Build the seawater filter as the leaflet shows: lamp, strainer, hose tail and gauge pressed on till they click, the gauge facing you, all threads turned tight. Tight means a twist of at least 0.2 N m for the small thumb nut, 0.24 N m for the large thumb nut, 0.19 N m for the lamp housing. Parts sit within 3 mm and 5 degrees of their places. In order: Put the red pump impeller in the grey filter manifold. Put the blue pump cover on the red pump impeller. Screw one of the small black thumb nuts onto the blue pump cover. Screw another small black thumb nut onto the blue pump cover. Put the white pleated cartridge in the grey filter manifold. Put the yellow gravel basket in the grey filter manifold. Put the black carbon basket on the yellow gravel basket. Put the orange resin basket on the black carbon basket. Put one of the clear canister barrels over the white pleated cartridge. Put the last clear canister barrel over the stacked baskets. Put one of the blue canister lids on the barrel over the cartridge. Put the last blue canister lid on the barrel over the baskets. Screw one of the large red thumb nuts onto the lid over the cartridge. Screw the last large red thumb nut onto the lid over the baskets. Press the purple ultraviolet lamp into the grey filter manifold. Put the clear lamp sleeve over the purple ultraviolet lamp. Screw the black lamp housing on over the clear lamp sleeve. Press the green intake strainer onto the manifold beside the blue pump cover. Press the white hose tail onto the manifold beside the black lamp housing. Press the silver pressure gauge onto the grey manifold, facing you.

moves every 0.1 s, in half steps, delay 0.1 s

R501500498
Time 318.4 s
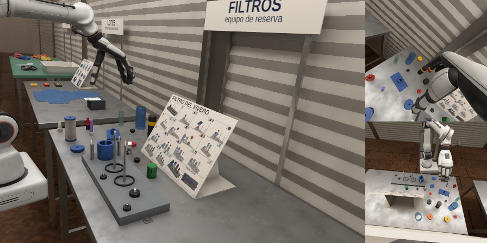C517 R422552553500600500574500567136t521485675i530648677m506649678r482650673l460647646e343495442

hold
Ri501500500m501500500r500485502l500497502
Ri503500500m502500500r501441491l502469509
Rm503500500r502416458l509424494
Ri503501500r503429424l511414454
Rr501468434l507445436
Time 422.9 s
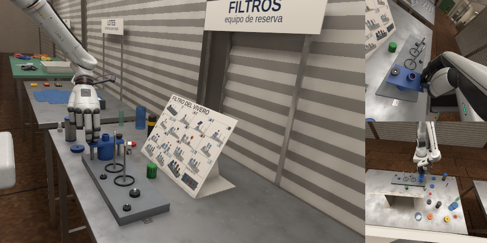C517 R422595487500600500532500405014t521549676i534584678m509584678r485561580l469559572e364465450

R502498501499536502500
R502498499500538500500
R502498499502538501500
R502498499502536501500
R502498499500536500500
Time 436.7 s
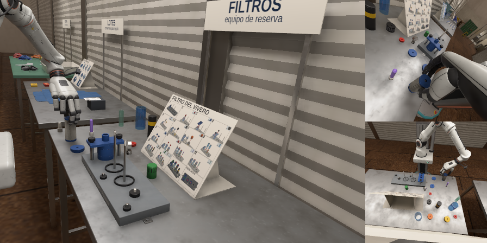C517 R376600548500600499568500427048t521532677i533601678m509601678r486557593l469556584e349481482

Rt500504500i500496500m500496500
Rt500504500m500496500
Rt500499500i500501500m500496500
Rt500504499i500499500m500499500
Rt501511497i500496499m500497498r500500497l501500497
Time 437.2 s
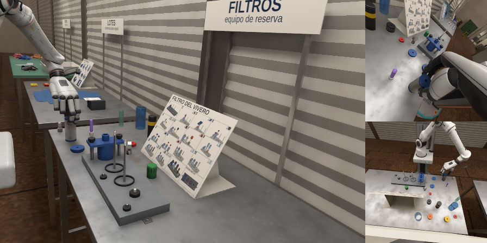C517 R376600548500600499568500427043t521533677i534599678m509596678r486557593l469556584e349481482

Rt501519496i499492499m500494498r500500496l501501496
Rt501519496i499491498m500492497r500500496
Rt501517496r500500496l501501496
Ri499490498m500491497r500500496
Rr500501496l501501497
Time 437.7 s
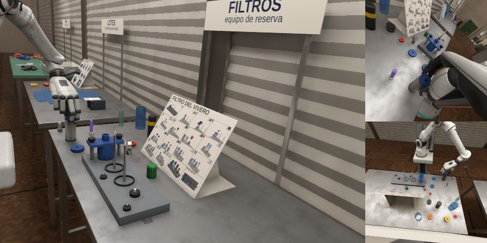C517 R376600548500600499568500427039t522537676i534598678m509596677r486557588l470557579e349481482

Rr500501496l500501497
hold
R501494496t501517496r499501496l500501497
R507478490
R514460481r499501497l500501497
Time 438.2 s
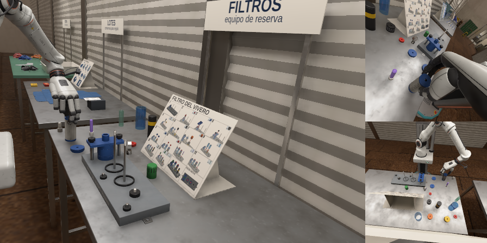C517 R377599548500600499568500427039t522537676i534598678m509596677r486558582l470559575e349481482

R530448461502498501500
R548446443r500502498
R557446431500498500500
R558448429499496498500
R558448429499496498500
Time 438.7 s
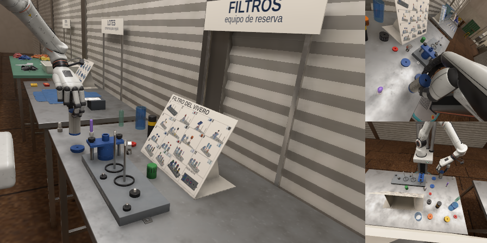C517 R388585535499600501569501428039t522537676i534598678m509596677r486560579l469559572e352471468

R558450429498496499500
R561448426498496499500
R561450426
R561450426497496497500
R560452428497494497500
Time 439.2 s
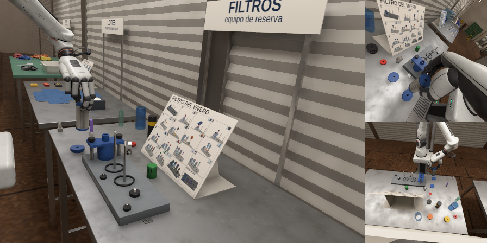C517 R404572516499600501572502431039t522537676i534598678m509596677r486560579l469559572e354463446

R563450426499496498500
R561452426499496498500
R561452426499496498500
R563452426499496498500
R563456426499496498500
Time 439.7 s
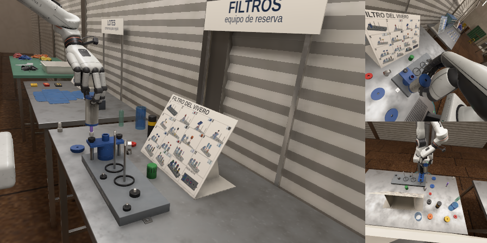C517 R420559497499600502576502435039t522537676i534598678m509596677r486560579l469559572e350460427

R563458424497496497500
R563460424497496497500
R563462424499496498500
R563470426
R557480433499498498500
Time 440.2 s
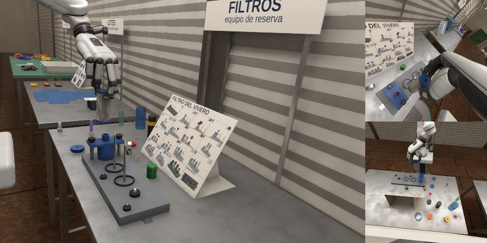C517 R437549476499600502578502438039t522537676i534598678m509596677r486560579l469559572e343461417

R547496445
R538508455
R522518473497500497500
R510522488
R503514497499500498500
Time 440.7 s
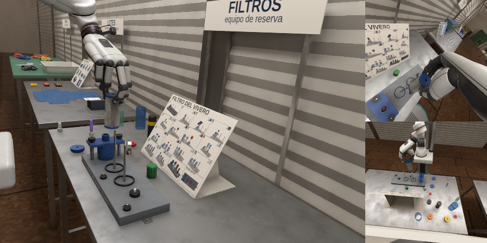C517 R447550465499600501579501439039t522537676i534598678m509596677r486560579l469559572e340461417

R502504499
hold
hold
hold
R499500502
R498502506
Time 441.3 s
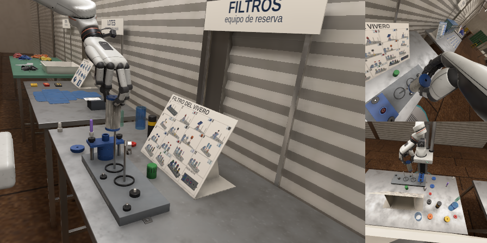C517 R447551465500600501579500439039t522537676i534598678m509596677r486560579l469559572e341461417

R500502508501500498500
R500500508
R500500508499500498500t502517496r499501500
R500502508
R500502508
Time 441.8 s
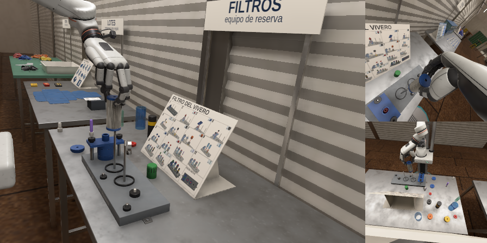C517 R447552467502600500579499439039t522537676i534598678m509596677r486560580l469559572e342461418

R498502508501500498500
R498500508
R500502508
R500502508499500498500
R499502510
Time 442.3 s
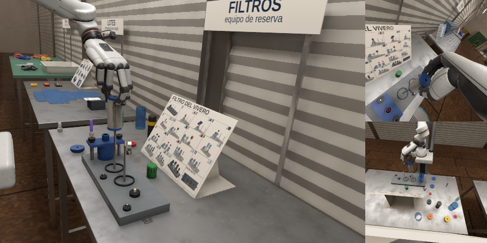C517 R447553470503600500579498439039t522537676i534598678m509596677r485561580l469559572e343460419

R497500510
R500502508
R501502504
R500504500
R499506498
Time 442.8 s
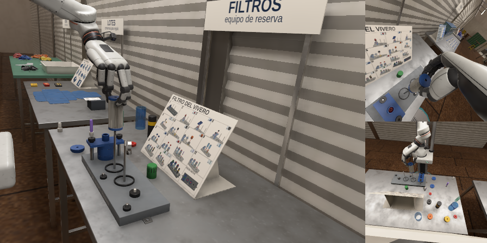C517 R447553472504600499579497439039t522537676i534598678m509596677r485561580l469559572e344460420

R499508496
R501506496
hold
R501502498
R500504500
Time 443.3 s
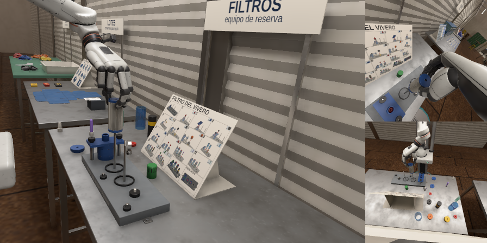C517 R447555472504600499579497439039t522537676i534598678m509596677r485561580l469559572e345460420

R500508500
R500508500
hold
R499500498501500498500
Ri498490497
